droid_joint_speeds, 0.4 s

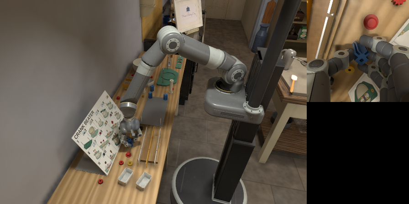R joints -29 56 -3 99 -1 29 -16, 549 241 64, 0 0 -100, 86 50 0, 18, tips 0 -16 174, 30 11 175, 0 25 179, -30 11 175. Torso joints 930. Base. Camera 189 1060 1036, 21 -77 -61, -96 -27 1

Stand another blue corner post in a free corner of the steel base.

[-0.05, -0.42, -0.15, 0.30, 0.14, 0.16, 0.33, 0.97, 0.000, -0.012, 0.004, 0.000, 0.003, 0.002, 0.000, 0.007, 0.003, 0.000, 0.007, 0.003, 0.000, 0.000, 0.000, 0.000]
